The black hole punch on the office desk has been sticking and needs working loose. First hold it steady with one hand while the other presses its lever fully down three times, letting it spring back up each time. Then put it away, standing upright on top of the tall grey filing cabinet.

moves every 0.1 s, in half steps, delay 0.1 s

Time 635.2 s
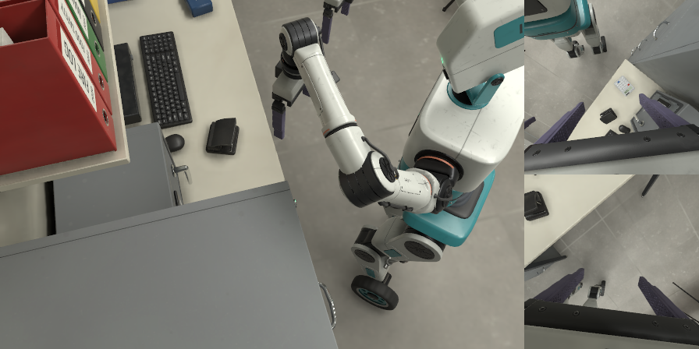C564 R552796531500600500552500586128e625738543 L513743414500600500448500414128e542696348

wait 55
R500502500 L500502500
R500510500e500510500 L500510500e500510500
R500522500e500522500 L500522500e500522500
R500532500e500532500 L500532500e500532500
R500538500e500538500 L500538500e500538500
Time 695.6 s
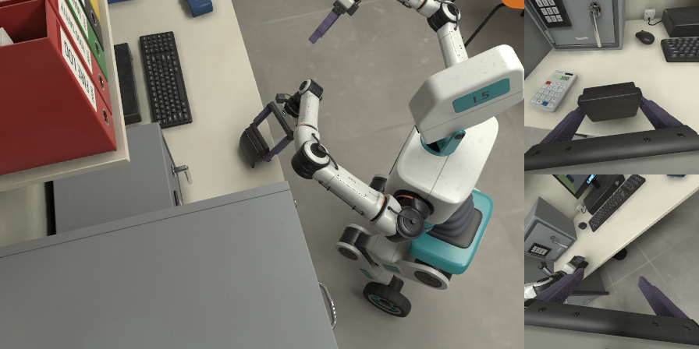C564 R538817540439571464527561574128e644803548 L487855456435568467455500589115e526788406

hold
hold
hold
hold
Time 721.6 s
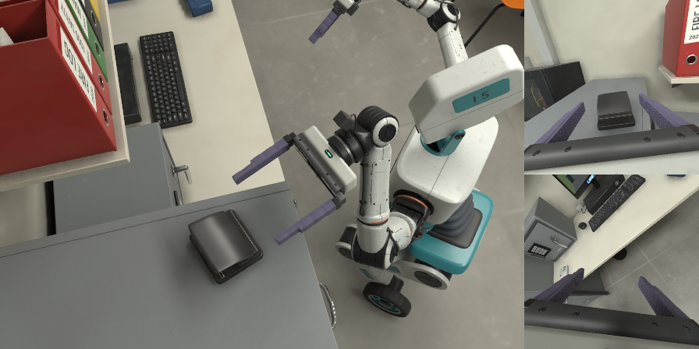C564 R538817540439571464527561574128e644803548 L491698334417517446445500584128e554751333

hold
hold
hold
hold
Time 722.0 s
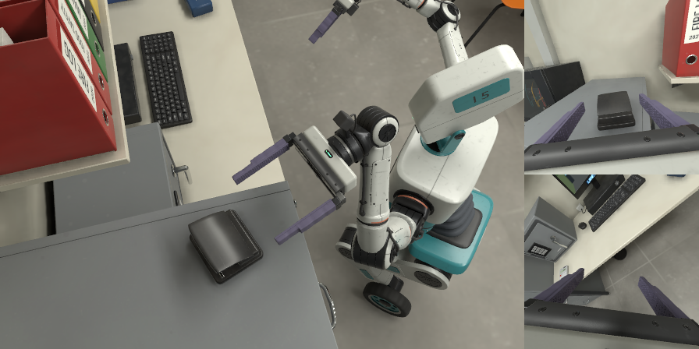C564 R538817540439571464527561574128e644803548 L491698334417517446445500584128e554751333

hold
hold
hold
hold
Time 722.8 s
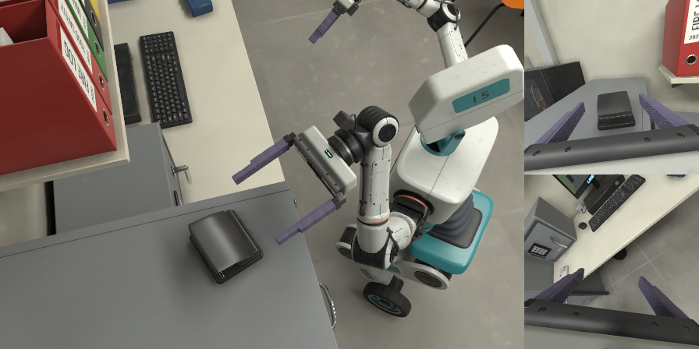C564 R538817540439571464527561574128e644803548 L491698334417517446445500584128e554751333

hold
hold
hold
hold
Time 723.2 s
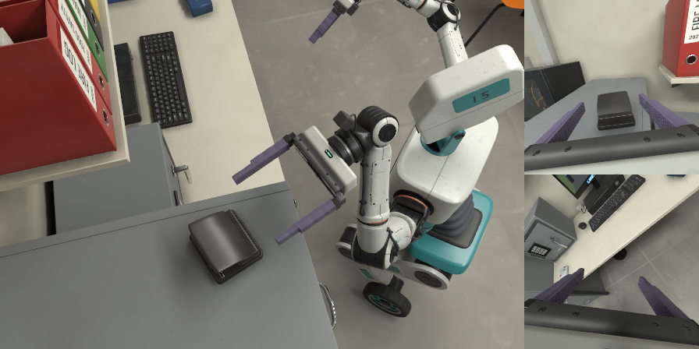C564 R538817540439571464527561574128e644803548 L491698334417517446445500584128e554751333

hold
hold
hold
hold
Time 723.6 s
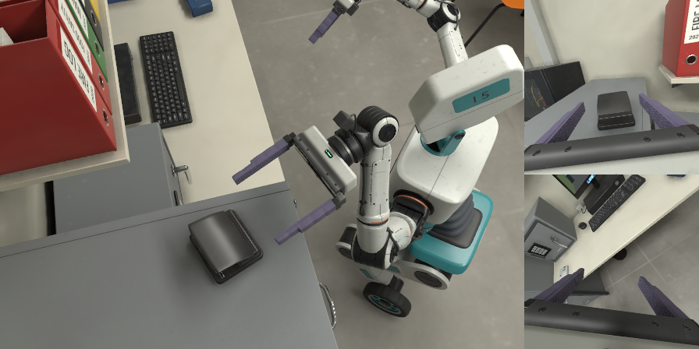C564 R538817540439571464527561574128e644803548 L491698334417517446445500584128e554751333

hold
hold
hold
hold
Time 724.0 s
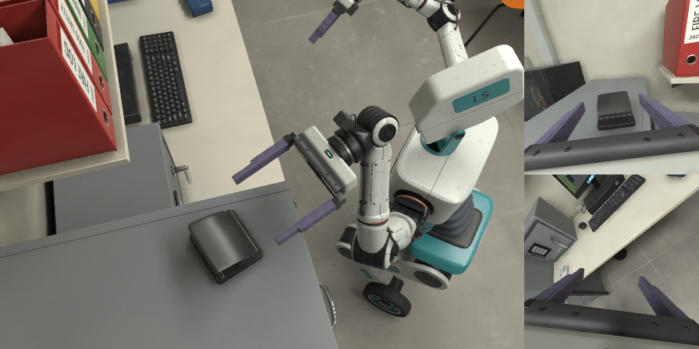C564 R538817540439571464527561574128e644803548 L491698334417517446445500584128e554751333

hold
hold
hold
hold
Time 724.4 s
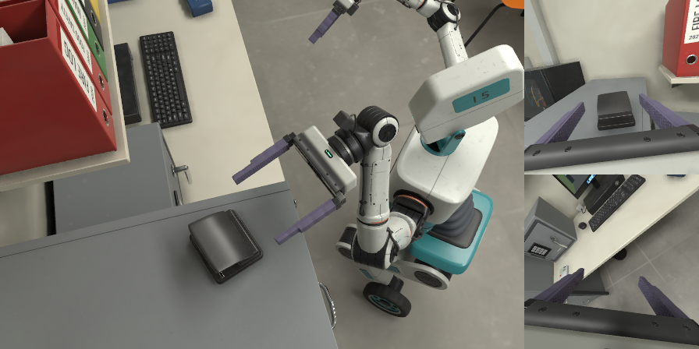C564 R538817540439571464527561574128e644803548 L491698334417517446445500584128e554751333

hold
hold
hold
hold
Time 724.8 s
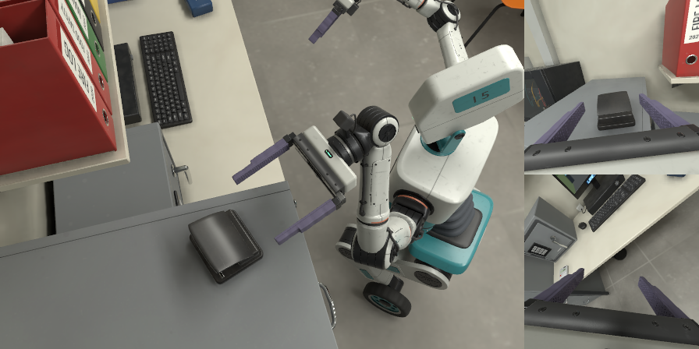C564 R538817540439571464527561574128e644803548 L491698334417517446445500584128e554751333

hold
hold
hold
hold
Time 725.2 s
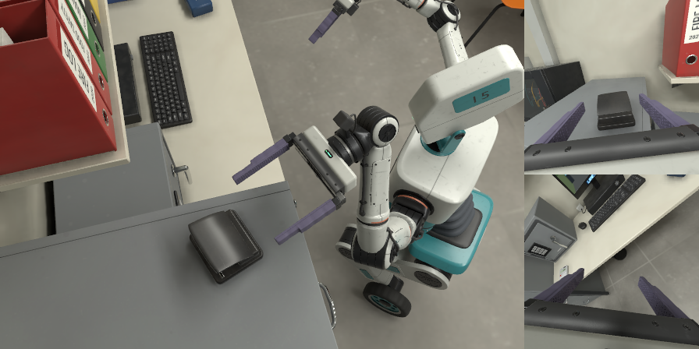C564 R538817540439571464527561574128e644803548 L491698334417517446445500584128e554751333

hold
hold
hold
hold
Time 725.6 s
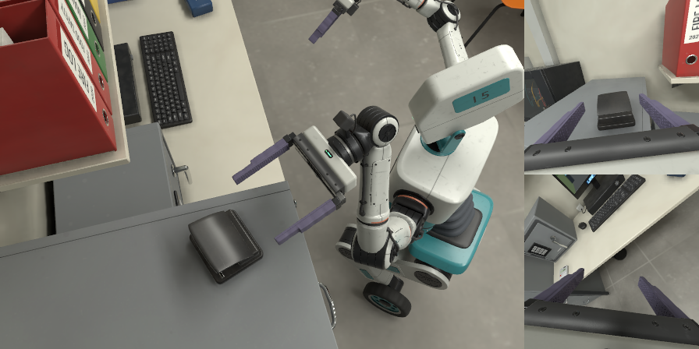C564 R538817540439571464527561574128e644803548 L491698334417517446445500584128e554751333

hold
L494506531500502500500
L490514564501504498500
L486520591501506498500
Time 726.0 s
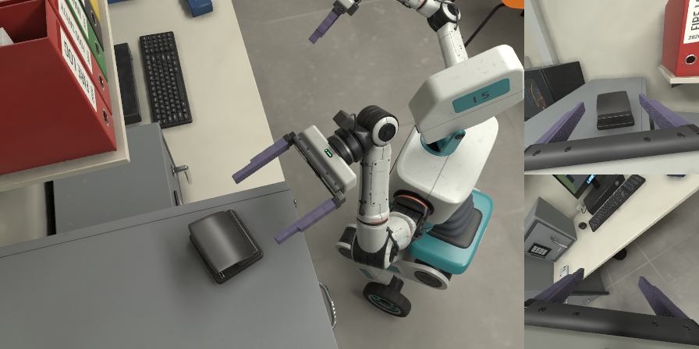C564 R538817540439571464527561574128e644803548 L491698336417517447446500584128e554751334

L483522601501508498500
L481524606502510496500
L482524609502510496500e493484552
L482526609502508496500e495486553
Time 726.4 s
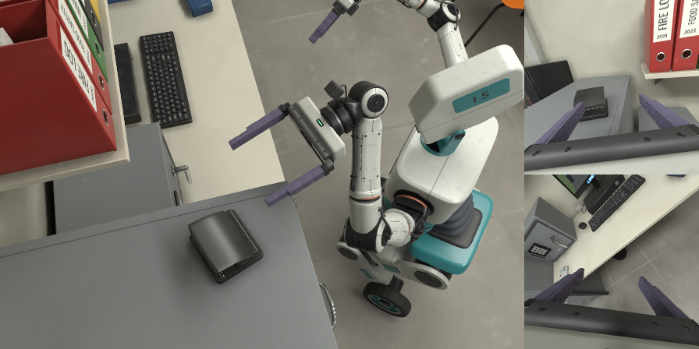C564 R538817540439571464527561574128e644803548 L487703357415519452451500587128e551749343

L481528606502508496500e490490555
L477534604502510496500e484496552
L478538602501510498500e482502551
L476540602501510498500
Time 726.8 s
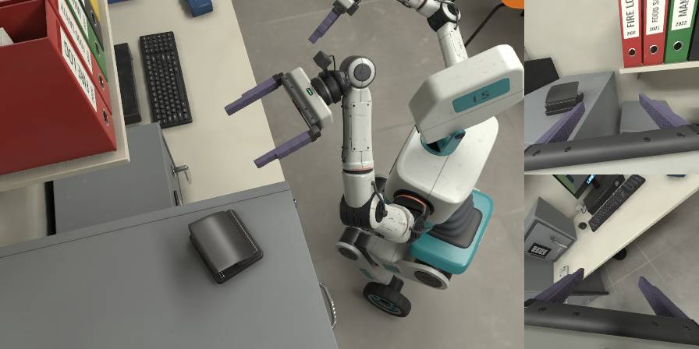C564 R538817540439571464527561574128e644803548 L483709380412522457456500590128e548746355

L474544601502510496500
L474548596502510496500
L473552594501510498500
L472556591501508498500e491508542
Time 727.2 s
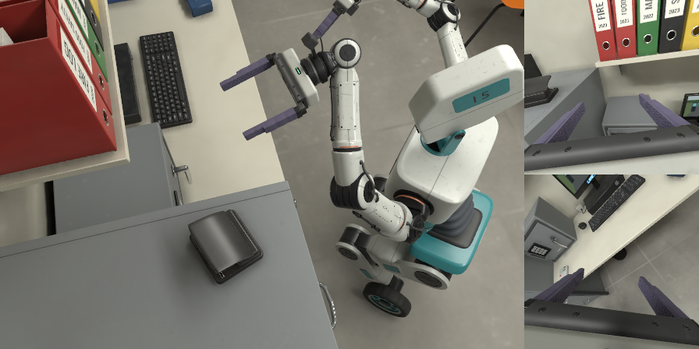C564 R538817540439571464527561574128e644803548 L478719402410524464463500593128e544748367

L471560590501508498462e494508541
L470562586500508500500
L468568582501510498500
L467570579501510498500
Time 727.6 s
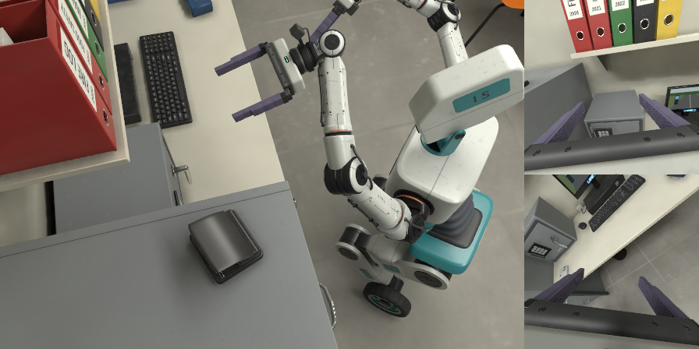C564 R538817540439571464527561574128e644803548 L471732422408525469468500595128e541751377

L467572575501508498500
L465576574500508500500
L465578570500508500500
L464580567501508498500
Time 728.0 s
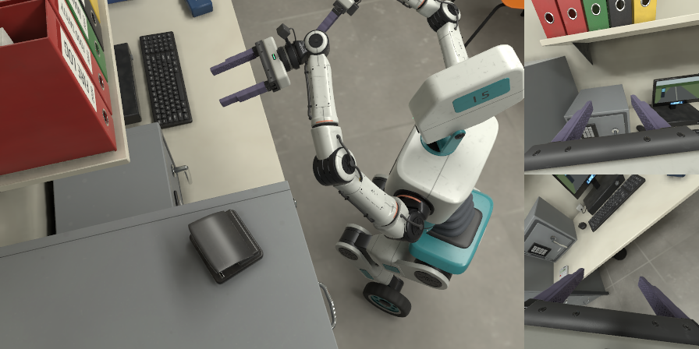C564 R538817540439571464527561574128e644803548 L464748438407526474474500596090e536757386

L461580563501508498500
L460582561501510498500
L457584557501510498500
L455586552500510500500
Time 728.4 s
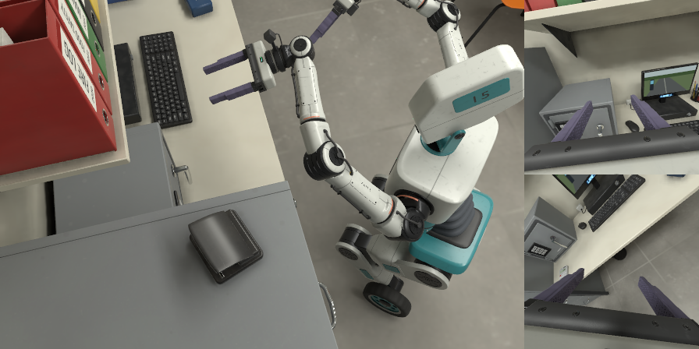C564 R538817540439571464527561574128e644803548 L455765452406527480479500598090e532766394

L453588548500512500500
L448588544500516500500
L448588540500518500500
L446590534500520500500
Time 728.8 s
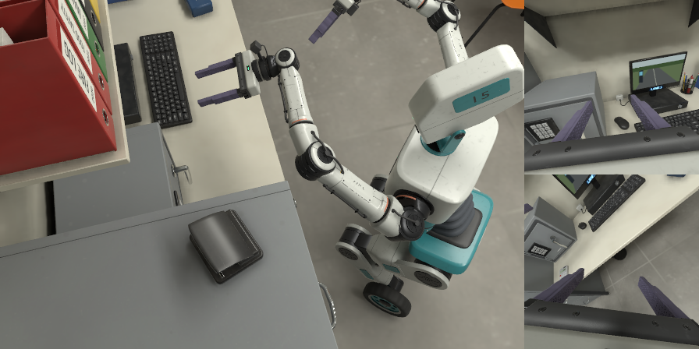C564 R538817540439571464527561574128e644803548 L445784463405527488488500599090e527776399

L443590531500522500500
L441590525499522502500
L444588520501522503500
L446584516502520501500
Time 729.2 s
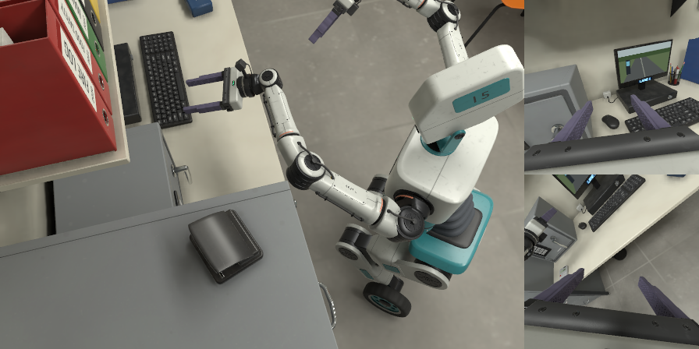C564 R538817540439571464527561574128e644803548 L433804470404527502503500600090e521787397

L448576511500518500500
L459560507500516500500
L471542502502512501500
L485520499e496508494
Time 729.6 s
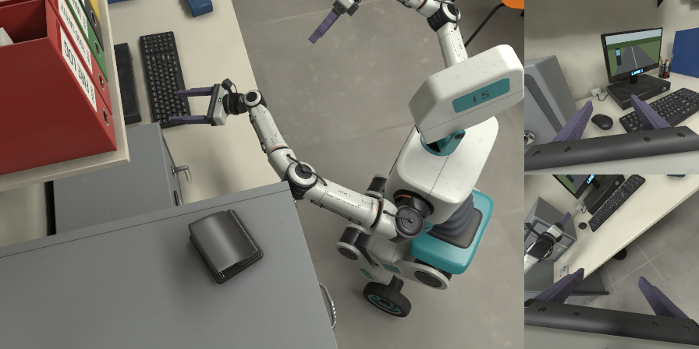C564 R538817540439571464527561574128e644803548 L422821473405526515516500599090e517796394

L496506500500502500500e501496498
hold
hold
hold
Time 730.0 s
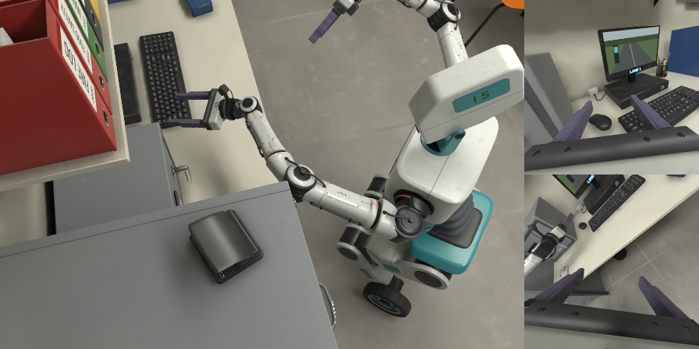C564 R538817540439571464527561574128e644803548 L420823473405526518519500598090e517797393

hold
hold
R500504500 L500504500
R500516500e503512499 L500516500e500516500
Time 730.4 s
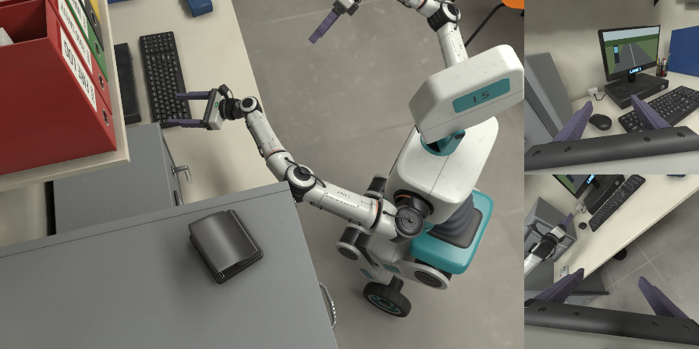C564 R538817540439571464527561574128e644803548 L420823473405526518519500598090e517797393

R500534500e503530499 L500534500e500534500
R500546500e502544501 L499548502e500544500
R500544500e502540501 L499544502e500540500
R500538500e502536501 L502538501e500536500
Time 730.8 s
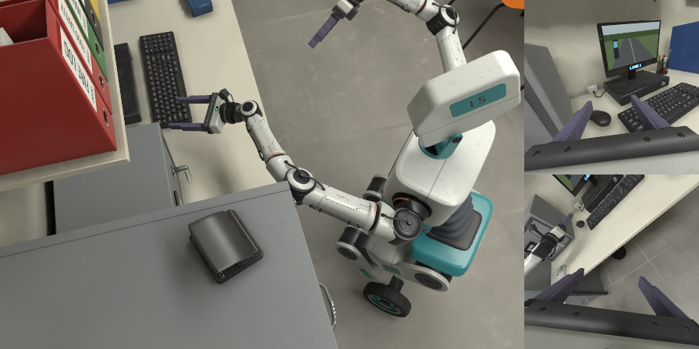C564 R538824540439571464527561574128e645809548 L420830473405526518519500598090e517803393

R500538500e500536500 L502538501e501536498
R500536500e500536500 L500536500e501536498
R500536500e500536500 L498538499e501536498
R500534500e500534500 L500536500e501536498
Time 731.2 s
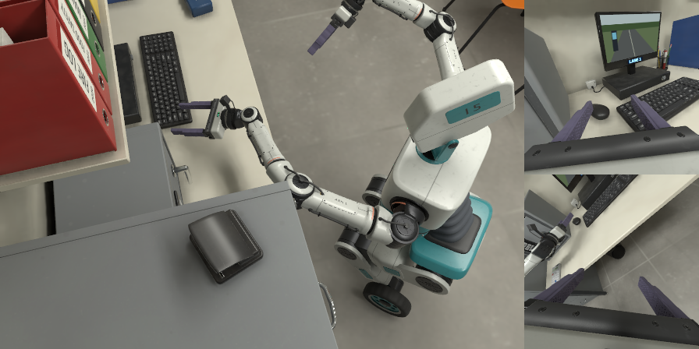C564 R538833540439571464527561574128e645817548 L420838473405526518519500598090e517811393

R500534500e500534500 L500534500e501536498
R500534500e500536500 L500534500e501536498
R500530500e498534499 L500530500e501532498
R500518500e496524498 L500518500e501522498
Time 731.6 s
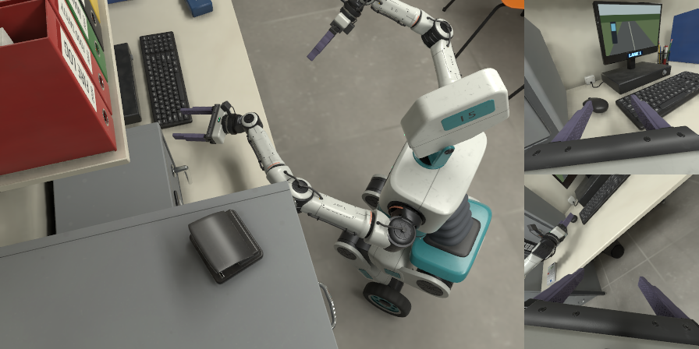C564 R538840540439571464527561574128e645825548 L420846473405526518519500598090e517819393

hold
hold
hold
hold
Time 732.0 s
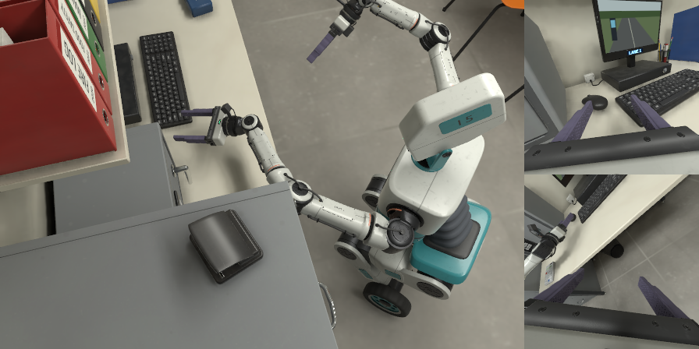C564 R538842540439571464527561574128e644828548 L420848473405526518519500598090e517822393

hold
L500500500
hold
hold
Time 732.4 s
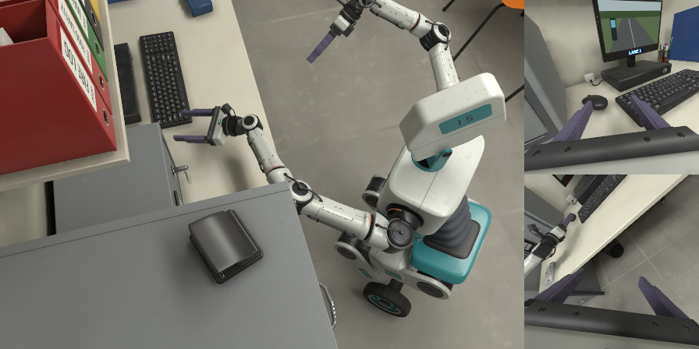C564 R538842540439571464527561574128e644828548 L420848473405526518519500598090e517822393

hold
hold
hold
hold
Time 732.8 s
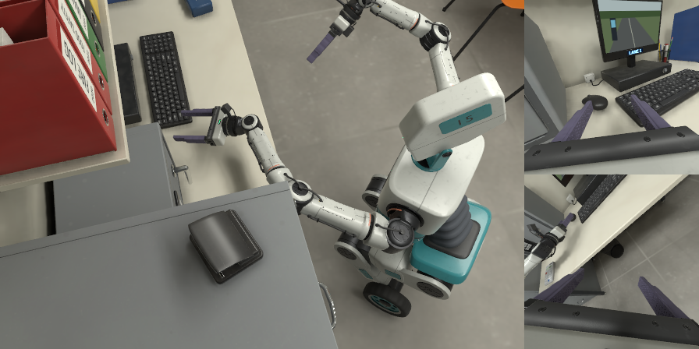C564 R538842540439571464527561574128e644828548 L420848473405526518519500598090e517822393

hold
hold
hold
hold
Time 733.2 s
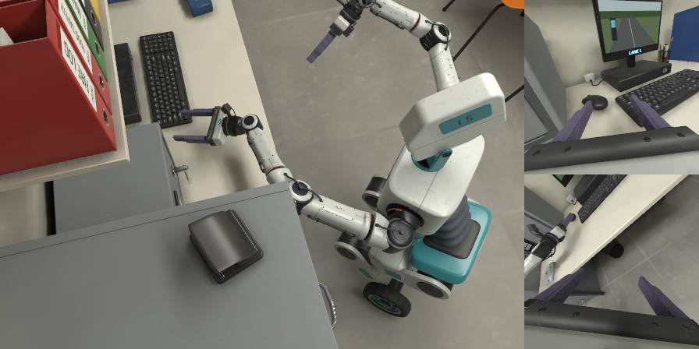C564 R538842540439571464527561574128e644828548 L420848473405526518519500598090e517822393

hold
hold
hold
hold
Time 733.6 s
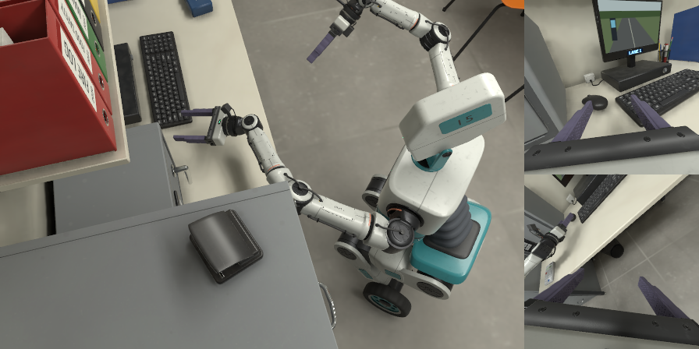C564 R538842540439571464527561574128e644828548 L420848473405526518519500598090e517822393

hold
hold
hold
hold
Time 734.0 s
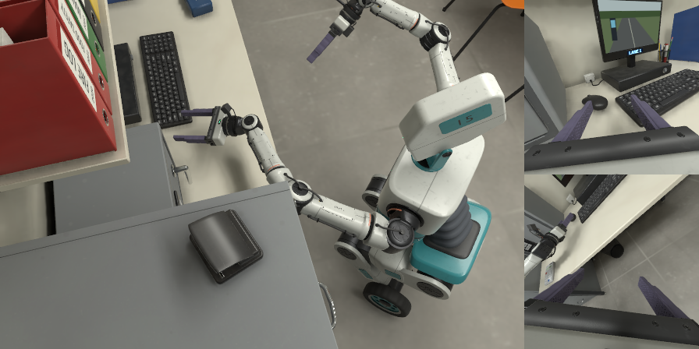C564 R538842540439571464527561574128e644828548 L420848473405526518519500598090e517822393

hold
hold
hold
hold
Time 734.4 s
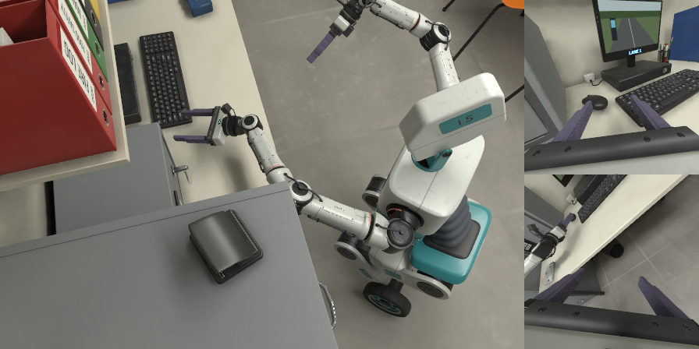C564 R538842540439571464527561574128e644828548 L420848473405526518519500598090e517822393

hold
hold
hold
hold
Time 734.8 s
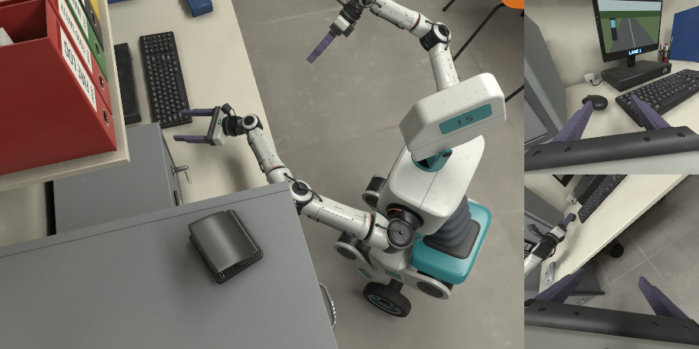C564 R538842540439571464527561574128e644828548 L420848473405526518519500598090e517822393

hold
hold
hold
hold
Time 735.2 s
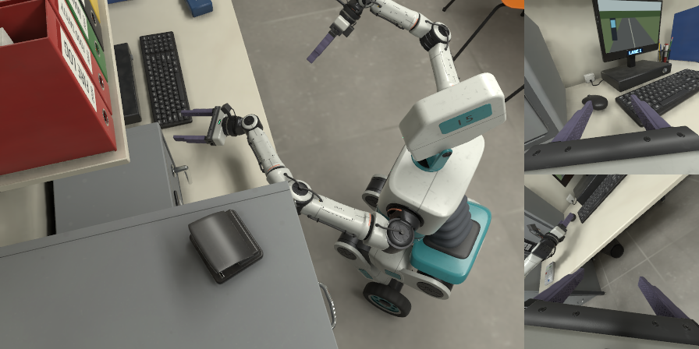C564 R538842540439571464527561574128e644828548 L420848473405526518519500598090e517822393

hold
hold
hold
hold
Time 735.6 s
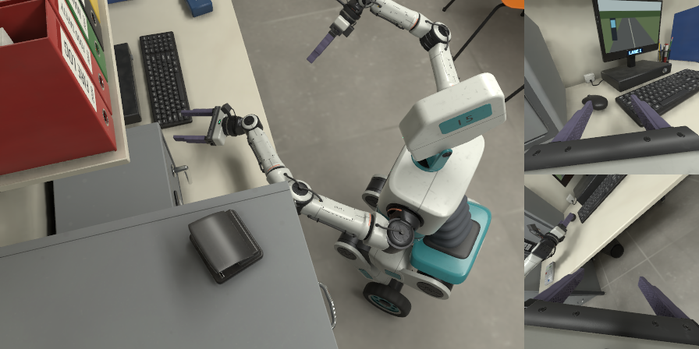C564 R538842540439571464527561574128e644828548 L420848473405526518519500598090e517822393

hold
hold
hold
hold
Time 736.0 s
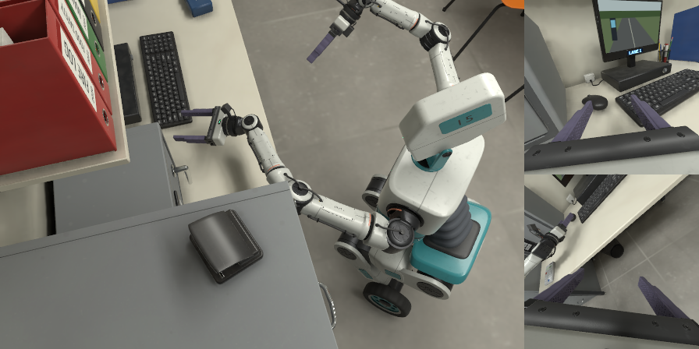C564 R538842540439571464527561574128e644828548 L420848473405526518519500598090e517822393

hold
hold
hold
hold
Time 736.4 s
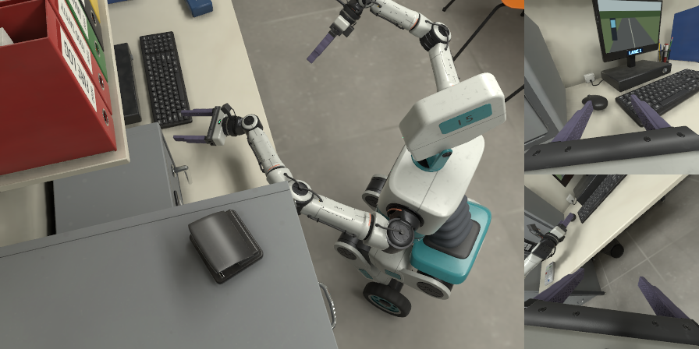C564 R538842540439571464527561574128e644828548 L420848473405526518519500598090e517822393

hold
hold
hold
hold
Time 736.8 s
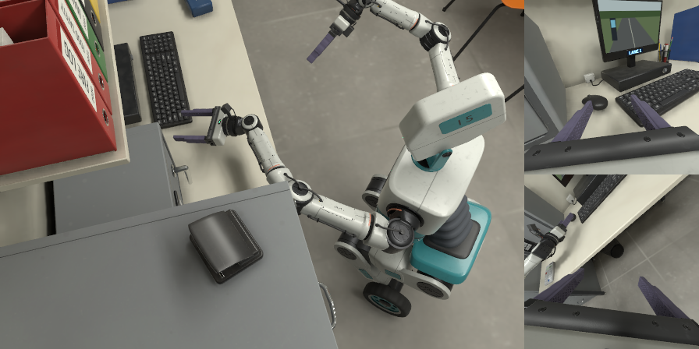C564 R538842540439571464527561574128e644828548 L420848473405526518519500598090e517822393

hold
hold
hold
hold
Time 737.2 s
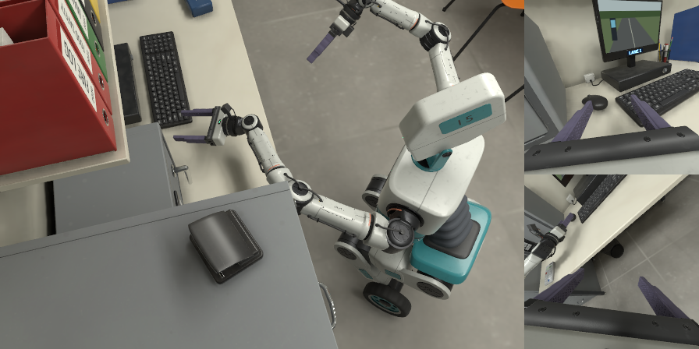C564 R538842540439571464527561574128e644828548 L420848473405526518519500598090e517822393

hold
L477502502501510503526
L453504506505518504500
L442508506507520503500
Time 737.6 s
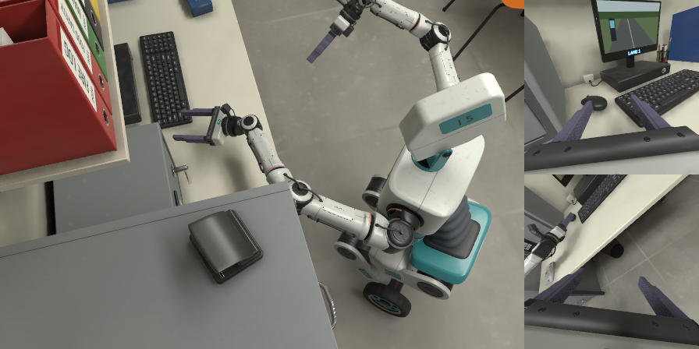C564 R538842540439571464527561574128e644828548 L418848473406525521521499598090e517823393

L446504507507520503500
L449504505507518503500
L455504505507518503500
L466506506505514504500
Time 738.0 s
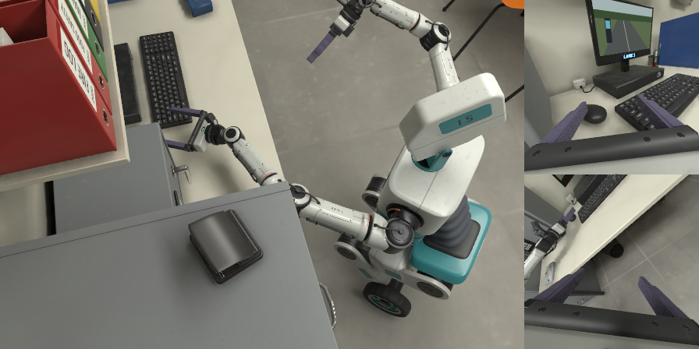C564 R538842540439571464527561574128e645828548 L406849474409522535535495594116e516828393

L476508504503510504500
L482514505502506501500
L484516501
L489516504
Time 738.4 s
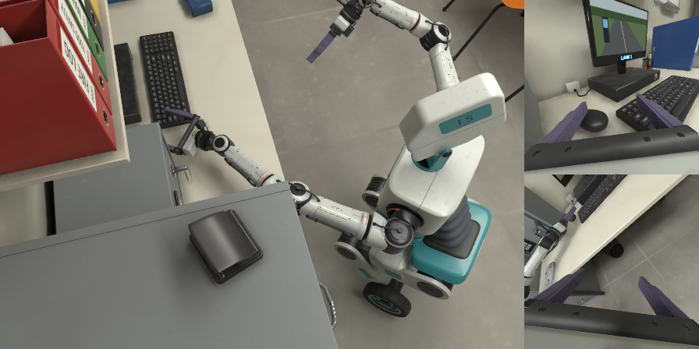C564 R538842540439571464527561574128e644828548 L400851475412519543542493590116e517833398

L494512504
hold
L500506500500500500500
L500506500
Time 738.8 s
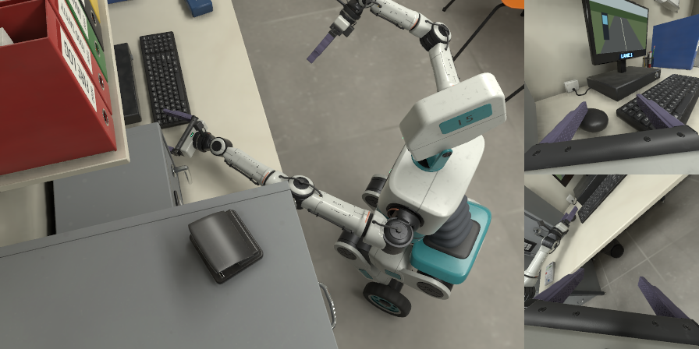C564 R538842540439571464527561574128e644828548 L399853476412519543543494590116e520837404

hold
hold
hold
hold
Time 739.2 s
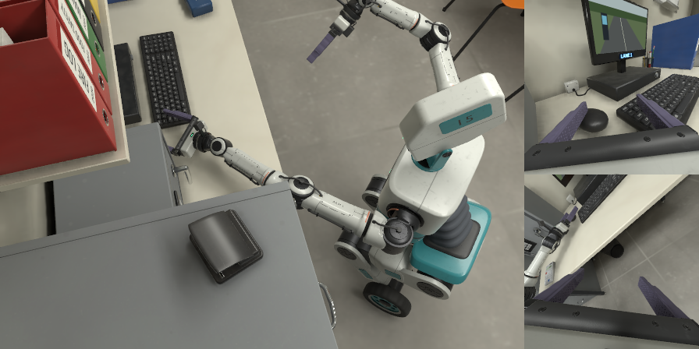C564 R538842540439571464527561574128e644828548 L399853476412518543543494590116e520837404

hold
hold
hold
hold
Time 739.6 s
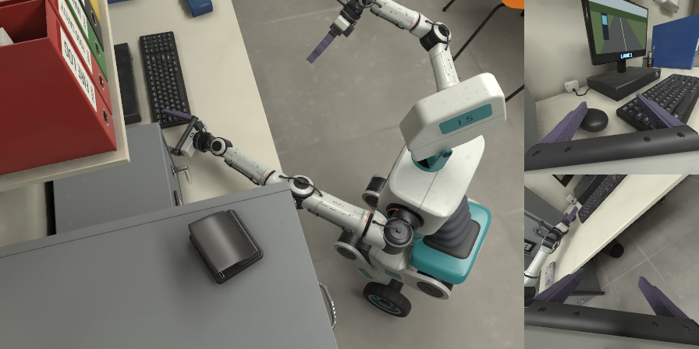C564 R538842540439571464527561574128e644828548 L399853476412518543543494590116e520837404

hold
hold
hold
hold
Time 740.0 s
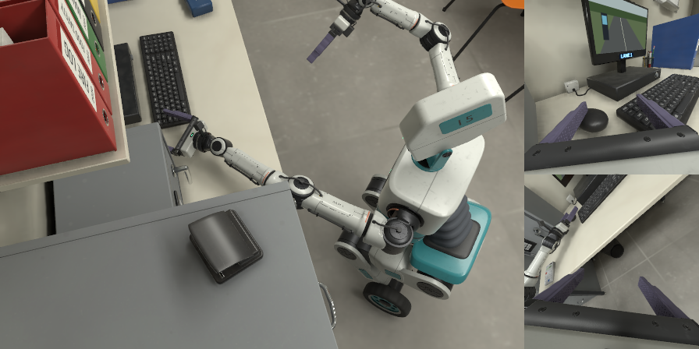C564 R538842540439571464527561574128e644828548 L399853476412518543543494590116e520837404

hold
hold
hold
L502506501
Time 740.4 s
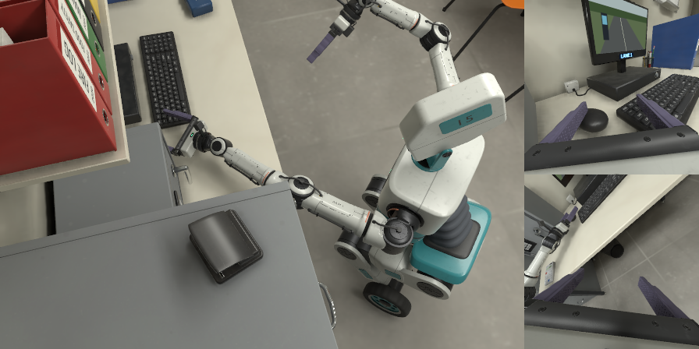C564 R538842540439571464527561574128e644828548 L399853476412518543543494590116e520837404

L504508500
L511508501
L515508501
L518508500e486476465
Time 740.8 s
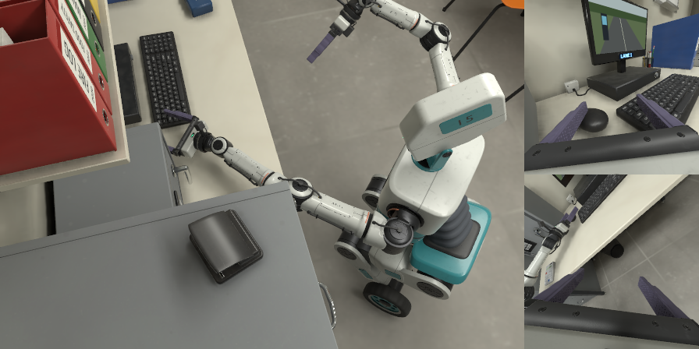C564 R538842540439571464527561574128e644828548 L400853476412518543543495590116e519836401

L520508500
L521508499
L520508500
L512508499
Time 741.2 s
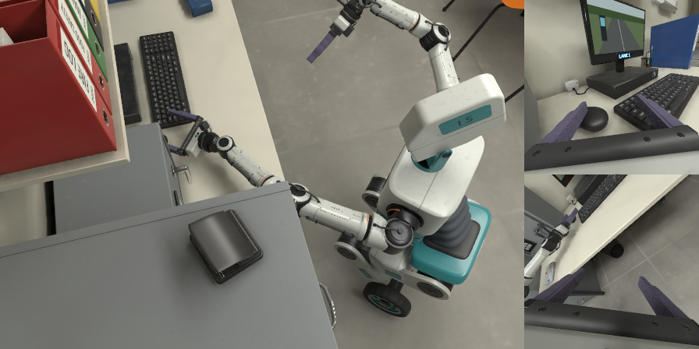C564 R538842540439571464527561574128e644828548 L404853476412518543543495590116e516832394

hold
hold
hold
hold
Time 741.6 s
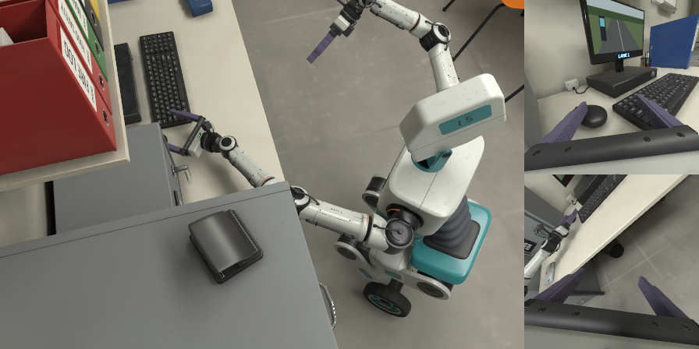C564 R538842540439571464527561574128e644828548 L405854476411518543542494590116e516831392

hold
hold
hold
hold
